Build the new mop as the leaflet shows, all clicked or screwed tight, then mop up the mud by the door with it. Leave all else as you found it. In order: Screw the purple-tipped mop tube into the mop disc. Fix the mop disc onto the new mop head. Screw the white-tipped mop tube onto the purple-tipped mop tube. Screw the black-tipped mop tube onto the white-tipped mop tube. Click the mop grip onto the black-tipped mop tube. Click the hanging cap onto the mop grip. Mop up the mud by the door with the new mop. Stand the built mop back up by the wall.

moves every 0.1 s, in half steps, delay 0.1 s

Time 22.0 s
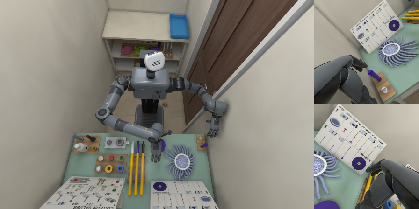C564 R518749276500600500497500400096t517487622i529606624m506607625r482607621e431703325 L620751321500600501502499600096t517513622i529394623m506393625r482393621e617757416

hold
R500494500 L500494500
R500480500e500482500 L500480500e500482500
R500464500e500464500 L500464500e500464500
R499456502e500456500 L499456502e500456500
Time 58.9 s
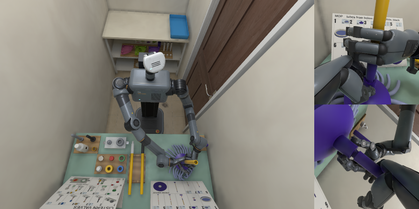C564 R580766249574498432567491574045t516516623i526576625m506578624r485578621e471725316 L576790262438576483485510598024t520476622i525434626m506436625r487444619e591771381

R473514553497512503500i501510499e398518485
R456510547499512504500i501510499e389528495 L501538498
R446510511i501508500e421512499 L501538498
R456506474i500499500e464490495
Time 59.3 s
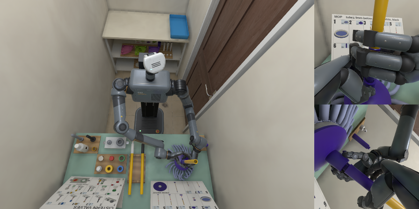C564 R572766258567496426574494567049t516516623i527585624m506578624r485578621e449728313 L576790262439577483485510598024t520476622i525434626m506437625r487445620e592771381

R481506459i499493501e502484494
R501506454i499492501m500496500e524488497
R513508452502502501500i499492500r500495500e537492501
R520506456i499490500m500495500r501494500e546498501
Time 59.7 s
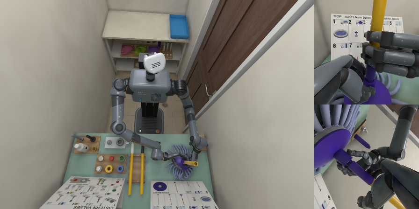C564 R569766254568496427573494568050t516516623i527585625m506580625r484582621e450726312 L576790262439577484486510598024t520476622i525434626m506437625r487445620e592771380

R524506457i499488500m500499500r500495500e549500505 L501538502
R527504458i499488500r500499500e551500510
R530504463i499489500m500501500r500501500
R535504469
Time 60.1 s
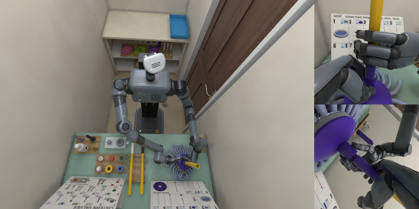C564 R575766248568497427573493568046t516516623i526579625m506577625r485576621e463726314 L576790262439578484485509598024t520475622i525433626m506436626r487445620e592771380

R536502480i499493500
R526502496
R508506523i500501500
R485508548i500504500e430502483
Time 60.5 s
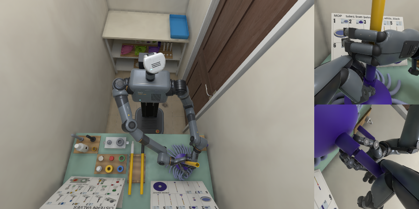C564 R580766247567496426574494567040t516516623i525568624m506577625r485577621e466727315 L576790262439577484485509599024t520476622i525433626m506436625r487445620e592771381

R466508563i501507500e404508485
R453508550i501509501e408510493
R447506509e434498496
R456508474i500503500e468486494
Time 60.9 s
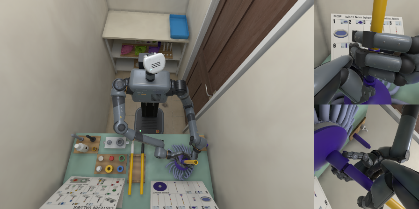C564 R572766258567497426574494567044t516516623i526575625m506577625r485577621e448728313 L576790262439578484486510598024t520476622i525434626m506437625r487445620e592771381

R481508459e504484495
R500508452e524488497 L502538501
R511508451i499494500m500497499e538492499
R518506455i499492500m500497499r500495500
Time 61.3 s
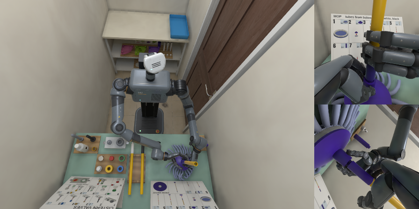C564 R569766253568496427573494568049t516516623i527584625m506578625r484581621e453726312 L576790262439578484486510598024t520476622i525433626m506436625r487445620e592771380

R524506457i499490500m500499500 L501538502
R527504458i499489500r500499500
R530504463i499489499m500501500r500501500
R535502469
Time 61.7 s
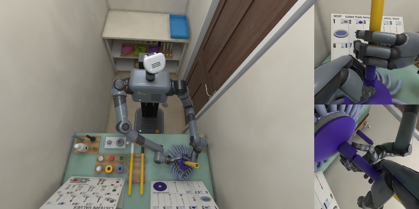C564 R574766248568497427573493568046t516516623i527580625m506577625r485577621e460726313 L576790262439578484485509598024t520475622i525433626m506436626r487445620e592771380

R536502478i499492500
R531502487i500497500
R519506491i500501501
Ri500504501
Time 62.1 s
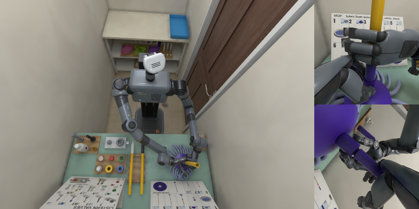C564 R581766246567497426574493567041t516516623i526569624m506578624r485578621e470728316 L576790262438577484485509599024t520475622i525433626m506436626r487445620e592771380

Ri501506501
Ri501507500
R508508502i501508500 L497538503
R499508525i501508500
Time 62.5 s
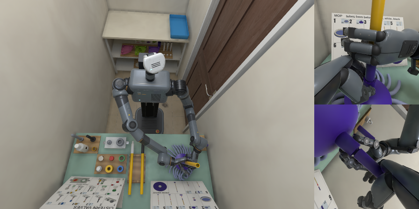C564 R581766246568497426573494568042t516516623i526571624m506578624r485578621e469727316 L576790262438577484485509598024t520475622i525433626m506436626r487445620e592771380

R485508550i501509500e426502483
R465510565i501510500e404510487
R455512551i501510500e408512495
R449510509i501507500e436500497
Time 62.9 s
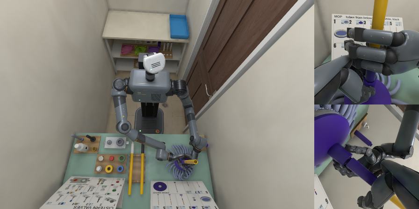C564 R576766255567497426574494567045t516516623i526577624m506578624r485578621e456728313 L576790262439577483485510598024t520476622i525434626m506437625r487445620e592771381

R458506474i500498500e468486494
R481508459i500496500e501486496
R501508454i499494501m500497500e526488496 L502538501
R511506451i499493500r500495499
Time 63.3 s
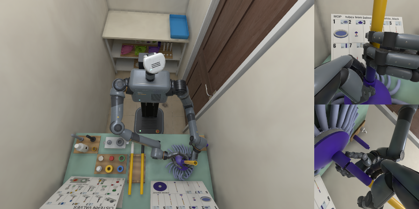C564 R568766255568497427573494568050t516516623i527583624m506581625r484582622e448727312 L576790262439578483485510598024t520475622i525433626m506436625r487445620e592771381

R519506453i499491500m500496499r501494499 L502538501508500502500
R524506455i499489500m500499500
R527504458i499488500r500499500
R530502463i499489500r500501500
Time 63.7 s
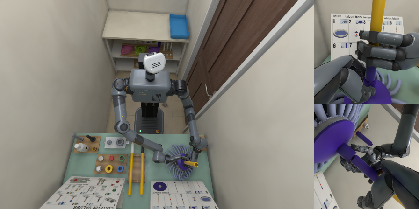C564 R574766249568497427573493568047t516516623i527581625m506577625r485576621e460727313 L576790262439578484486509599024t520475622i525433626m506436625r487445620e592771380

R533502468i499490500
R536500478
R528502496
R508506523i500501500 L499538504
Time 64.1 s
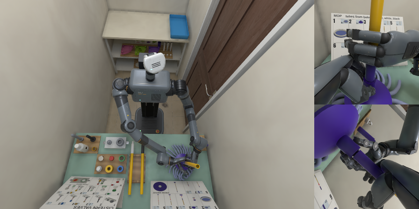C564 R580766246567497426573493568042t516516623i526571625m506577625r485577621e468728315 L576790262439577484486509599024t520475622i525433626m506436625r487445620e592771380

R485508548i500504500e429502485
R467508561i501507501e408508486
R454508549i501508501e409512495
R448506507i501506500e434498496
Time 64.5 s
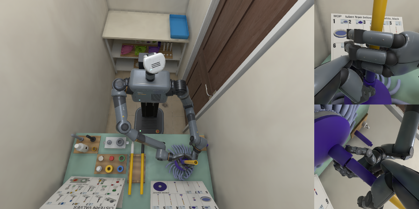C564 R575766257567497426574494567043t516516623i526573625m506577625r485577621e451730313 L576790262439578484486509599024t520476622i525434626m506437625r487445620e592771381

R456508474
R481508459
R500508452r500498500
R511508451i499494500m500496499
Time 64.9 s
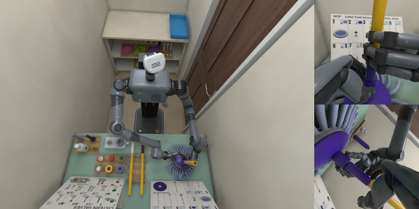C564 R569766255568496427573494568049t516516623i527583625m506581625r484581621e448728312 L576790262439578484486510599024t520476622i525433626m506436625r487445620e592771380

R519508453i499492500r500495500
R524506455i499490500r500496500
R527504458i499488500m500501500r500499500 L499538502
R532504464i499489499m500501500 L501538502
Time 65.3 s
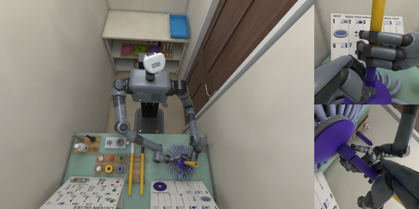C564 R574766249568497427573493568047t516516623i527581625m506577624r485577621e460727313 L576790262439578484486509599024t520475622i525433626m506436625r487445620e592771380

R535502469i499490499r500501500
R536500478
R528502496i500497500
R508506523i500501501e473498492
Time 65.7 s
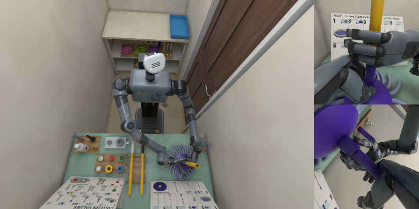C564 R580766246567497426574494567041t516516623i526569623m506578624r485577621e468728316 L576790262439577484486509599024t520476622i525433626m506436625r487445620e592771380

R495506538i500505501e448498486
R498506527i501508501
Ri501509501
R509508499i501510501 L500538500
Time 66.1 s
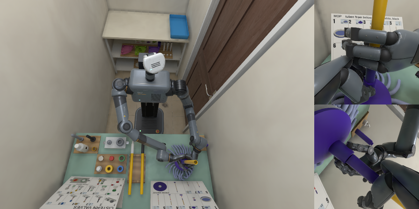C564 R578765252567496426574494567041t516516623i526570624m506578624r485577621e461728314 L576790262439578484486510598024t520476622i525434626m506437625r487445620e592771381

Ri501510501
Ri501511501
R500510506i501511500
R478512531i501511500
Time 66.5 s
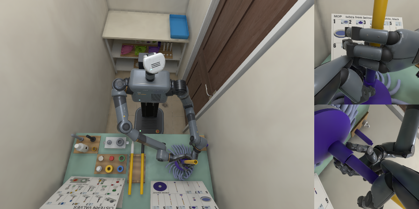C564 R578765252567496426574494567044t516516623i526574625m506578624r485577621e459728313 L576790262439577483485510598024t520476622i525434626m506437625r487445620e592771381

R457512539
R447512509
R456508474i500498500
R483506459i499494500
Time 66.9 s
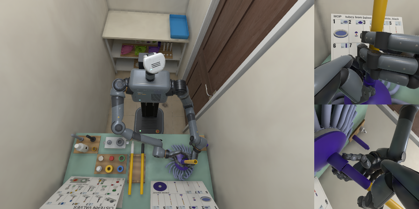C564 R569766257567497426574494567049t516516623i527584625m506579625r485579621e447729313 L576790262439578484486510598024t520476622i525434626m506437625r487445620e592771381

R504506453 L502538501
R513508452i499492500m500495500r500495499
R517506453i499491500m500495500r501494499
R524506457i499489500m500499500 L501538502
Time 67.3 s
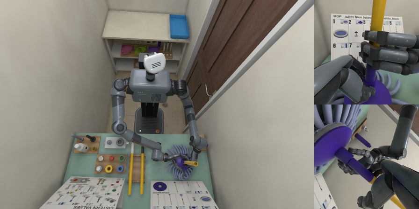C564 R571766251568496427573494568049t516516623i527584625m506578625r485578621e454728313 L576790262439578484486509599024t520476622i525433626m506436625r487445620e592771380

R529504459i499488500r500499500e556494507
R532504464i499488500r500501501e557494511
R533502468i499490499
R536500478
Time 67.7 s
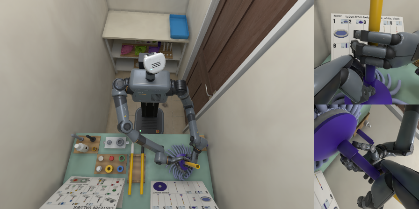C564 R576766247568497427573493568045t516516623i526578625m506577625r485577621e463727314 L576790262439578484485509599024t520475622i525433626m506436626r487445620e592770380

R529504494
R508508523i500500501
R495506538i500504501
R498506527i501507501
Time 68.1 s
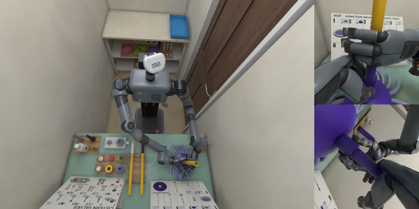C564 R579766249567497426574494567040t516516623i525567624m506577625r485577621e462728314 L576790262439577484486509599024t520476622i525434626m506437625r487445620e592771381

Ri501509501
Ri501510501
Ri501511500
R504506501500496500500t500505501i500497500m500495500r500495500
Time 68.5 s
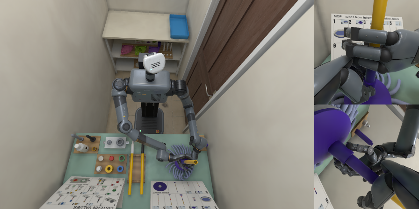C564 R578765252567496426574494567042t516516623i526571625m506577625r485577621e460729314 L576790262439577483485510598024t520476622i525434626m506437625r487445620e592771381

R496502507500484500500
R486500510499474502500t500505500i500496500m500495500r500494500
R481496509498470499500t500505500i500495500m500495500r501494500
R481496509498470499500t500505500i500496500m500495500r501494500
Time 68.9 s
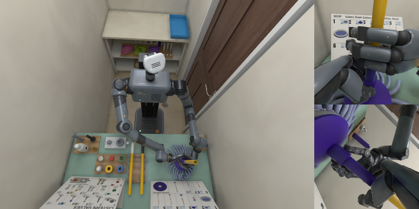C564 R576764255576496436564495576032t517521624i525568624m506572625r485571621e460724312 L576790262439578484486510599024t520476622i525434626m506437625r487445620e592771381

R481496509500470500500t500504500i500496500m500495500r501494500e512474495
R481494509500470500500t500505500i500495500m500495500r501494500
R483494509498470499500t500505500m500495500r501494500
R485498508498474499500t500505500i500499500m500495500r501494500
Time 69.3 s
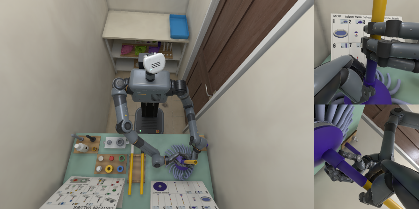C564 R572762260589494454546496589021t517526624i525563625m506565625r486564622e462720311 L576790262439578484486509599024t520476622i525434626m506437625r487445620e592771381

R492500500500486500500t500502500i500501500m500494500r501494499
Rt500501500m500494500r500499499
Rt501509498i500496499m500498499r500497499
Rt503532488i499483494m500493496r500496498
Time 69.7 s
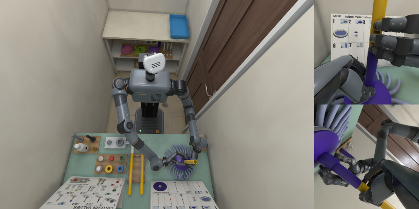C564 R570761261593494463537496593020t517526624i525564625m506561626r486560621e463720312 L576790262439578484486509599024t520476623i525434626m506437625r487445620e592771381

Rt507549474i498473488m500487493r500494498
Rt509554465i497469484m500483491r501492497
R504506495t509553466
Rt509553466i497468484m500482491
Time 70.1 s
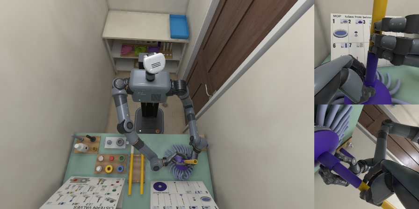C564 R570761261592494462537496593015t516530623i525561624m506561625r486560621e463720312 L576790262439578484486509599024t520476623i525434626m506437625r487445620e592771381

hold
Ri497468483
R504506495502504501500
R506506495502516501500
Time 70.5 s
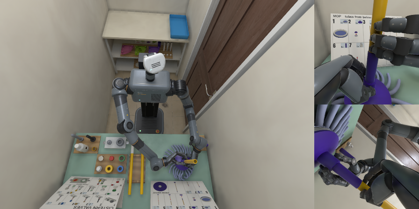C564 R570761261592494462538496593015t516530623i525561625m506561625r486560621e463720312 L576790262439578484486509599024t520476623i525434626m506437625r487445620e592771381

R507504498504528501500
R506504500503532503500
R506504500501532502500e449504497
R508504500502532501500
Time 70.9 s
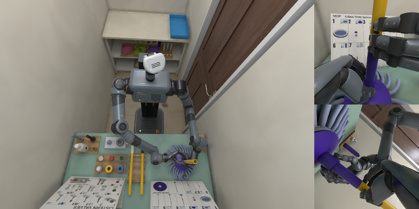C564 R570761261583495445555495583014t516530624i525561625m506561625r486560621e454719310 L576790262439578484486509599024t520476623i525434626m506437625r487445620e592771381

R508502500504532501500
R508502500504534501500
R509502497502532501500e467584534
R507502496502526501500t510554465i498470484e483578535 L500536500
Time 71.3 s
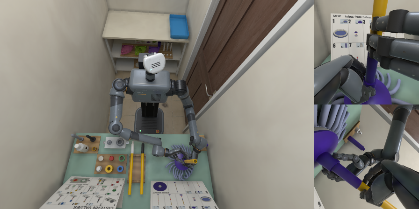C564 R571762262566497425575494566014t516529624i525560624m506560624r486559621e444732314 L576790262439578484486509599024t520476623i525434626m506437625r487445620e592771381

R507500496502522501500e492550525
R509498499502520501500e501518509
R509498499502516499500e509488492
R507500496502514499500e510466482
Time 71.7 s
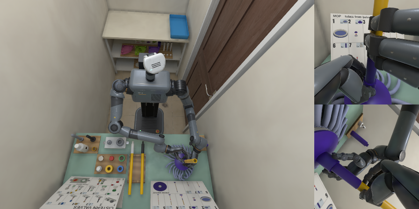C564 R571762262555498417583494555015t516528624i525559624m506559624r486558620e443738317 L576790262439578484486509599024t520477623i525435626m506437625r487446620e592771381

R506500494500514500500t510556464i498472485m500485493r500495498 L500534500
R508500494500514500500
R508500494502514501500
R508500494502516501500
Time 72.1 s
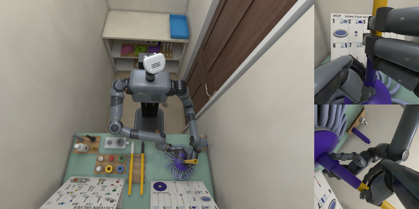C564 R571762262548499412588493548014t516529624i525559624m506559624r486558620e445732314 L576790262439578484486509599024t520477623i525435626m506437625r487446620e592771381

R510500495502524501500
R510500495502526501500e535472490
R508500494500518500500e525480493
Re511492497
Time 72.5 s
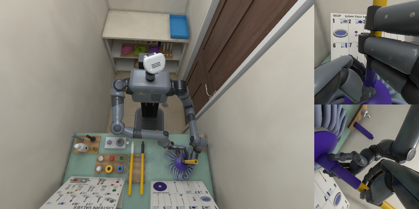C564 R571762262535500406593493535013t515529624i525558623m506559624r486558620e450727312 L576790262439578484486509599024t520477623i525435626m506437625r487446620e592770381

hold
hold
R504502493500496500500t506538484i499482493m500491496r500497499
R502504494500490500500t501507498i500497499m500498499r500499500
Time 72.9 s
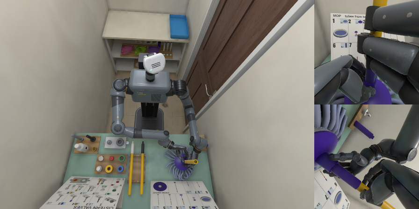C564 R571762262537500407593493537014t515529624i525558624m506559624r486558620e449727312 L576790262439578484486509599024t520477623i525435626m506437625r487446620e592770380

R500506494500488500500t500499500i500501500m500501500r500501500
R502506492500490500500t500499500i500502500m500502500r500502500
R502506492499492502500t500500499i500502500m500502500r500503500
R500506492499490502500t500499499i500503500m500503500r500503500
